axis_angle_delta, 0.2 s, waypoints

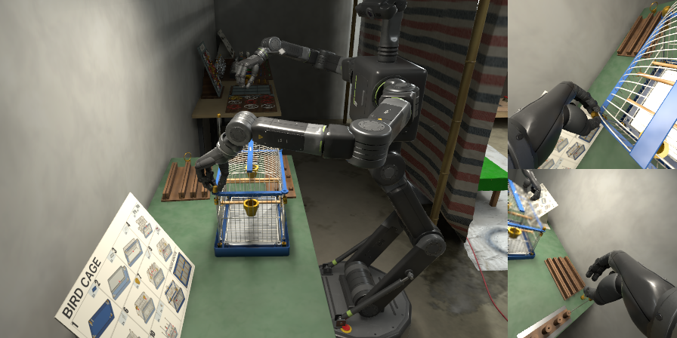R 492 -291 375, 26 22 -94, 72 60 35, 17, tips 15 31 124, 24 63 125, 7 63 125, -10 41 65, -21 39 60. L 567 377 244, 0 0 -100, -90 43 0, 8, tips 15 -32 124, 24 -53 125, 7 -57 125, -10 -40 64, -21 -40 58. Base. Camera 443 1301 752, 1 -90 -44, -100 0 -2

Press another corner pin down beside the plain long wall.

right position: -0.1 0.0 0.0; rotation: -0.05 0.24 -0.97 0.9; gripper: 1.6; thumb: 0.0 0.0 0.0; middle: 0.0 0.1 0.1; ring: 0.0 0.0 0.0; little: 0.0 0.0 0.0
left position: 0.0 0.1 0.4; rotation: 0.40 -0.91 -0.09 0.2; gripper: 0.0; thumb: 0.1 -1.1 -0.3; index: -0.1 0.3 -0.1; middle: -0.1 0.6 -0.3; ring: 0.0 0.0 -0.3; little: 0.1 0.0 -0.2
base: 0.0 -0.1 0.0
